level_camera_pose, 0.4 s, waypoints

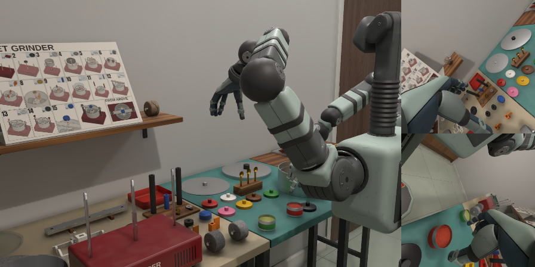R 308 475 1216, -23 97 8, -58 -8 -81, 43, tips 13 1 104, 13 77 106, 5 36 62, -8 34 55. L 81 203 1113, 0 100 0, 64 0 -77, 81, tips 13 10 103, 18 -89 104, 3 -89 105, -11 -90 102. Base. Camera 573, -1 23 97, 100 2 0
R577619554477597508442492419043t500500500i500500500m500500500r500500500 L520551528500600500564500423081t500500500i500500500m500500500r500500500 B500500500

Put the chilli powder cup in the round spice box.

R576636553475597508442492419043
